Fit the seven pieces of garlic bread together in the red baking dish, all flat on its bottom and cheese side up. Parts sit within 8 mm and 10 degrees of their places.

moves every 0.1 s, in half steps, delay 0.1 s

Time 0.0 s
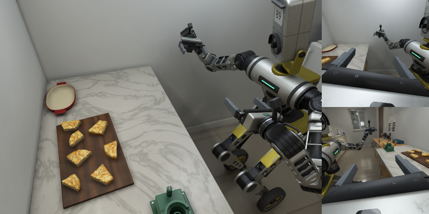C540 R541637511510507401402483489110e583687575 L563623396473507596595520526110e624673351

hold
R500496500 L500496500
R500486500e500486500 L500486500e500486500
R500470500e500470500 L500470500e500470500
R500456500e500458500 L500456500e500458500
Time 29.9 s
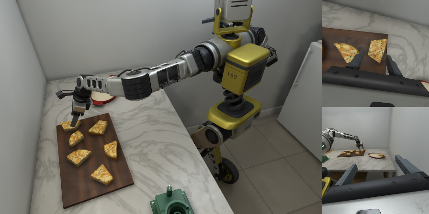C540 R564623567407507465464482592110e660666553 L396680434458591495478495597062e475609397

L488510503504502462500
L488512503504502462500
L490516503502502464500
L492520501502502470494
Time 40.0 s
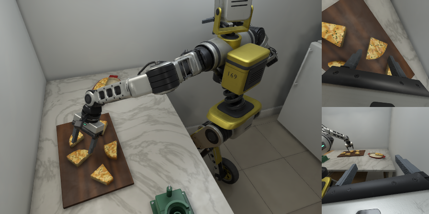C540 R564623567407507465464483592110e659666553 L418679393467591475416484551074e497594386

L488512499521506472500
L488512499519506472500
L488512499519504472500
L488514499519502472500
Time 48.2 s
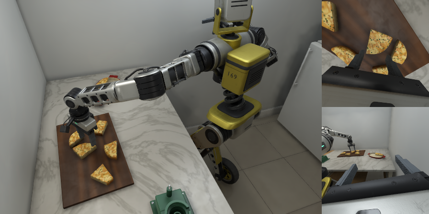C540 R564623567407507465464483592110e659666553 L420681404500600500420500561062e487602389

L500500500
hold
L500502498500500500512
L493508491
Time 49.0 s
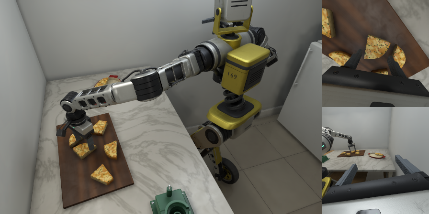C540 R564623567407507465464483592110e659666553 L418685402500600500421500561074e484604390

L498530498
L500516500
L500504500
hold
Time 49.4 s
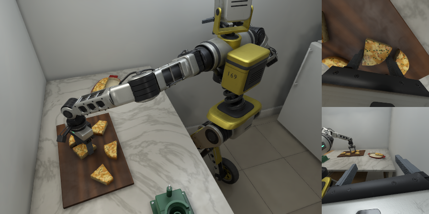C540 R564623567407507465464483592110e659666553 L417690401500600500422500562066e482606391

L500498500500500500496
L500500500
hold
L500500500500500500495
hold
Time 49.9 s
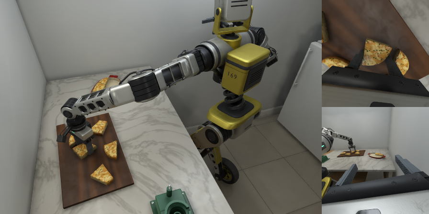C540 R564623567407507465464483592110e659666553 L417690401500600500422500562063e482606391

L500500500500500500493
hold
hold
hold
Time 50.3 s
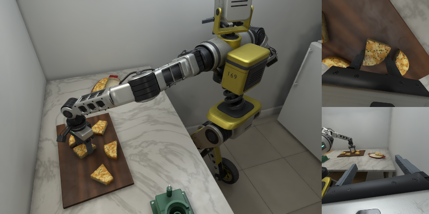C540 R564623567407507465464483592110e659666553 L417690401500600500422500562057e482606391

L500498500
L500494500
L500490500
L500486500
L500480500
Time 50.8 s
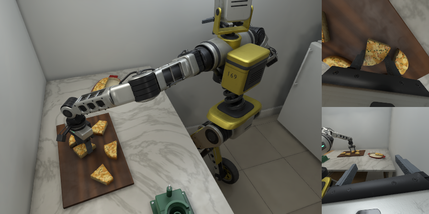C540 R564623567407507465464483592110e659666553 L417689401500600500422500562056e482606391

L500476500
L500474500
L500478500
L500486500
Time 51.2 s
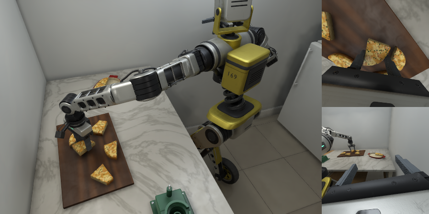C540 R564623567407507465464483592110e659666553 L417684401500600500421500562055e484604391

hold
hold
hold
L501498508500502500500
L502498516502504500500
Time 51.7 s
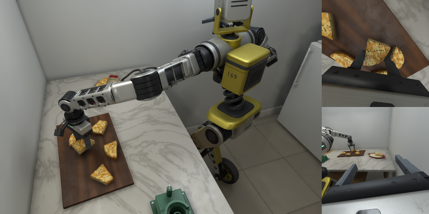C540 R564623567407507465464483592110e659666553 L417683401500600500422500562055e484604390

L502496530500506500500
L503494545500508500500e498508500
L505492563500512500500
L507492577500514500500
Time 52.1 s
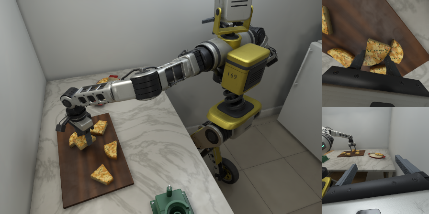C540 R564623567407507465464483592110e659666553 L417682407500600500424500565055e484604390

L508492588500516500500
L507494591500518500500
L507496591500518500500
L507498591500518500500
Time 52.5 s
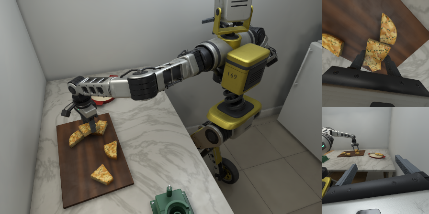C540 R564623567407507465464483592110e659666553 L419680425500600500432500574055e481606393

L509500592502518500500
L509502594502518500500
L509504594500518498500
L507504591500518498500
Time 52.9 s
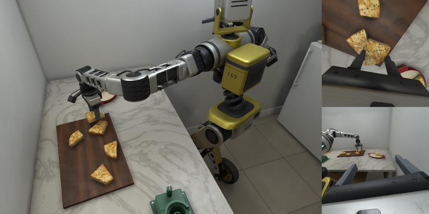C540 R564623567407507465464482592110e659666553 L421680444500600500443499582055e474610398

L507504591500518500500
L507502593500518502500
L507502593500520500500
L507502593500518500500
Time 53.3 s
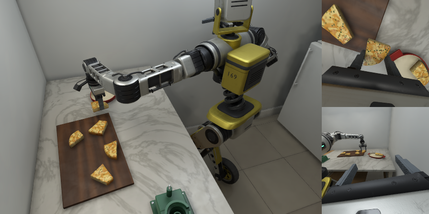C540 R564623567407507465464482592110e660666553 L422681464500600500454500589055e466619407

L507504591502518500500
L509504592502518500500
L509504592500518500500e473526571
L507504593500518500500
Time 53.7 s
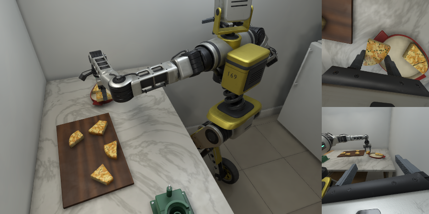C540 R564623567407507465464482592110e660666553 L424682484500600500467500594055e459627420

L507502593500518500500
L509502592500518500500
L507502591500518502500
L507504591502518502500
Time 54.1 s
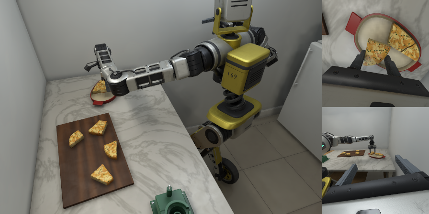C540 R564623567407507465464482592110e659666553 L426682504501600500480500598055e454632438

L508504588502518500500
L507502581500516500500
L506500567500512500500
L506502551500510500500
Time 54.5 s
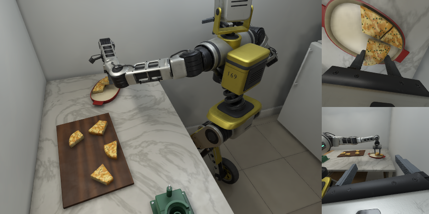C540 R564623567407507465464483592110e659666553 L427683522501600500492500600055e454634455

L504502535500508500500
L501500526
L500500514502502502500
hold
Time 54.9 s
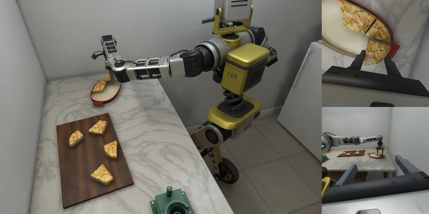C540 R564623567407507465464483592110e659666553 L428683531501600500498500600055e455634464

hold
hold
L500506498
L500516498
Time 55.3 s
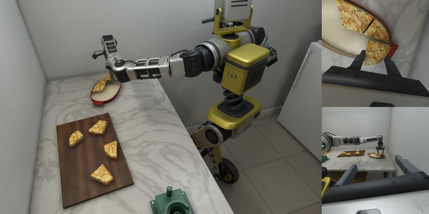C540 R564623567407507465464483592110e659666553 L428683531500600500499500600055e455634464

L500522498
L500522500
L500520500
L500518500500500500505
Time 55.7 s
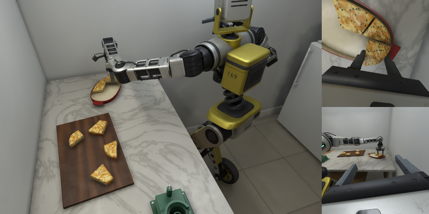C540 R564623567407507465464483592110e659666553 L428687531500600500498500600055e455635464

L500510500
hold
hold
L500500500500500500504
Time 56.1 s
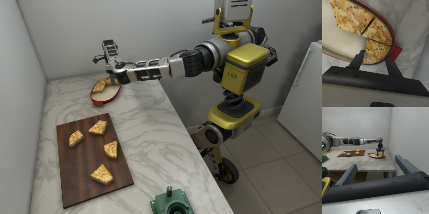C540 R564623567407507465464483592110e659666553 L428690531500600500499500600060e456636464

hold
L500500500500500500506
hold
hold
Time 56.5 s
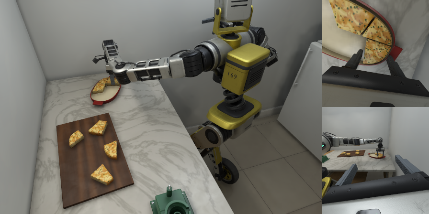C540 R564623567407507465464483592110e659666553 L428690531500600500499500600070e456636464

hold
L500486500
L500468496500502498500
L496448483500510500500
L492440465500520500500
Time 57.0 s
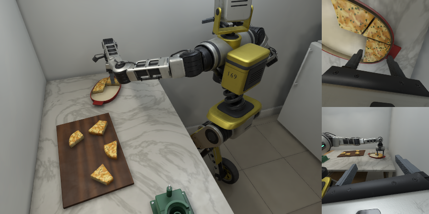C540 R564623567407507465464483592110e659666553 L428687531500600501499499600070e455635464

L488456448500528500500
L485482438500534500500
L484498432500538500500
L486500432500538498500
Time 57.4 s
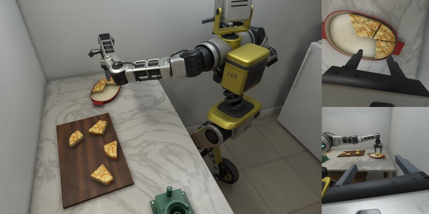C540 R564623567407507465464483592110e659666553 L426678521500600501518499598070e453631454

L486500432498538498500
L484500434498538500500
L484502432500538500500
L484502432500538500500
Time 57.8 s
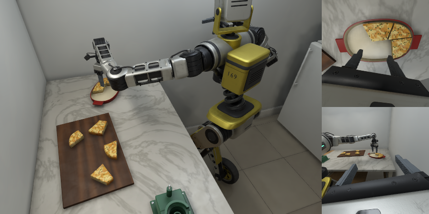C540 R564623567407507465464483592110e659666553 L423678506500600500545500589070e453630442

L486500434500538500500
L486500434500538500500
L484500432500536500500
L484502432500536500500
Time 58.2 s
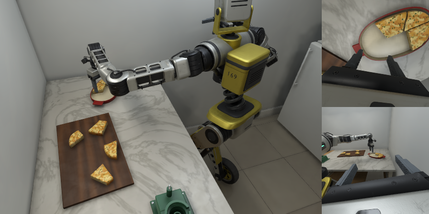C540 R564623567407507465464483592110e659666553 L419678492500600500568500573070e455628430

L484500434500538500500
L486500434500538500500
L484500432498538500500
L484502432498538500500
